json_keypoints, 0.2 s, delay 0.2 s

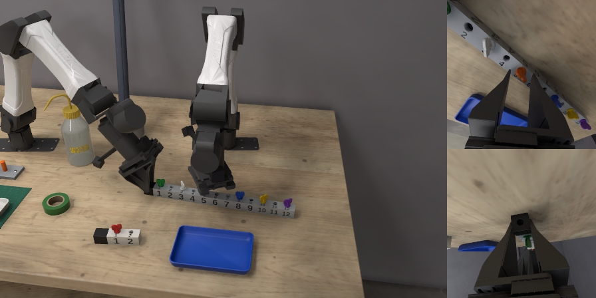R 279 94 20, 15 59 -79, -97 25 0, 25. L 314 243 45, 1 0 -100, -31 95 -1, 32. Camera 1117 256 710, -82 3 -57, 3 100 1
{"right": {"points": [260.1, 22.9, 114.4, 300.3, 88.6, 19.7, 257.0, 99.7, 19.6]}, "left": {"points": [312.6, 243.8, 164.6, 306.1, 268.5, 44.4, 322.2, 218.5, 44.8]}}

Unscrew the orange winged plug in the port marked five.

{"right": {"points": [260.1, 22.9, 114.4, 295.3, 89.8, 19.7, 262.1, 98.4, 19.6]}, "left": {"points": [312.2, 240.6, 164.3, 327.8, 262.2, 44.4, 298.6, 218.7, 44.2]}}
